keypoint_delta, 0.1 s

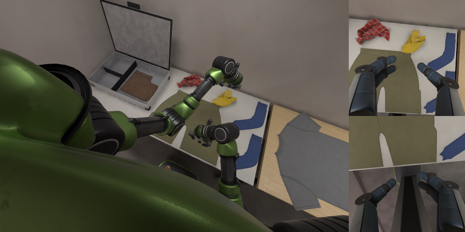R 134 705 190, 0 100 0, 90 0 -44, 44, tips 0 -31 145, 12 30 147, -12 30 147. L 323 633 508, 19 91 38, 90 0 -44, 44, tips 0 31 145, 12 -30 147, -12 -30 147. Base. Head 26 64. Camera 988, 0 90 43, 100 0 0

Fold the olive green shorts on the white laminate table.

R500500500496500502504500498t500499500i500500499m500500499 L500500500504500498496500502t500500500i500500500m500500500 B500562500
